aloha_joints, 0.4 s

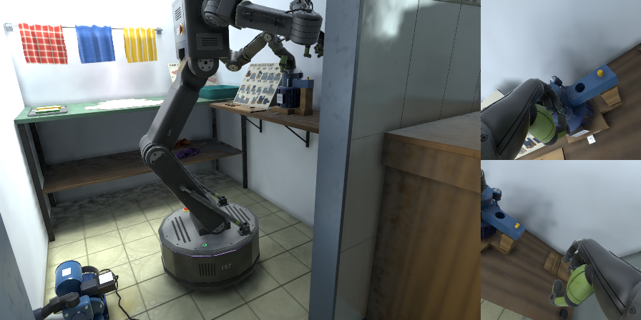R joints 63 50 -54 123 52 -89 52, 473 -185 1036, 0 0 -100, 99 13 0, 23, tips 17 21 106, 17 73 107, 6 44 74, -10 40 66, -21 39 60. L joints 53 20 -56 111 22 -108 69, 492 70 966, 0 0 -100, -98 -20 0, 3, tips 17 -33 106, 18 -60 108, 6 -43 74, -10 -40 66, -21 -39 60. Torso joints 456. Base. Camera -329 -1296 1027, 35 88 -32, 93 -38 -3
[0.923, 0.356, -0.985, 1.929, 0.382, -1.877, 1.207, 0.03, 0.017, -0.033, 0.106, 0.018, -0.060, 0.108, 0.006, -0.043, 0.074, -0.010, -0.040, 0.066, -0.021, -0.039, 0.060, 1.099, 0.879, -0.937, 2.141, 0.909, -1.561, 0.906, 0.24, 0.017, 0.021, 0.106, 0.017, 0.073, 0.107, 0.006, 0.044, 0.074, -0.010, 0.040, 0.066, -0.021, 0.039, 0.060, 0.456, 0.000, 0.000, 0.000]

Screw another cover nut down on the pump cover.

[0.920, 0.483, -0.956, 1.956, 0.587, -1.597, 0.839, 0.00, 0.018, -0.040, 0.103, 0.020, -0.052, 0.104, 0.006, -0.043, 0.071, -0.010, -0.040, 0.063, -0.021, -0.039, 0.058, 1.098, 0.879, -0.937, 2.141, 0.909, -1.561, 0.907, 0.25, 0.017, 0.020, 0.106, 0.017, 0.074, 0.108, 0.006, 0.044, 0.074, -0.010, 0.040, 0.066, -0.021, 0.039, 0.060, 0.456, 0.000, 0.000, 0.000]
